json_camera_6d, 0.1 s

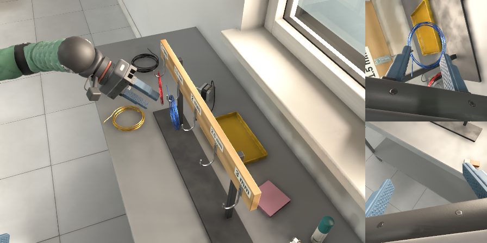R -254 216 536, 47 -3 88, 87 21 -45, 110. L -87 -57 871, 80 49 33, -53 33 78, 48. Base. Camera 755, 0 -70 -72
{"right": {"position": [-0.254, 0.216, 0.536], "rotation": [0.174, -0.977, -0.122, 0.866, 0.211, -0.454], "gripper": 0.110}, "left": {"position": [-0.087, -0.057, 0.871], "rotation": [-0.279, 0.806, -0.522, -0.527, 0.326, 0.785], "gripper": 0.048}, "base": [0.000, 0.000, 0.000]}

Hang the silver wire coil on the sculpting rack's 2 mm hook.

{"right": {"position": [-0.254, 0.215, 0.536], "rotation": [0.174, -0.977, -0.121, 0.866, 0.211, -0.454], "gripper": 0.110}, "left": {"position": [-0.126, -0.082, 0.903], "rotation": [-0.064, 0.686, -0.725, -0.626, 0.538, 0.564], "gripper": 0.060}, "base": [0.000, 0.000, -0.001]}
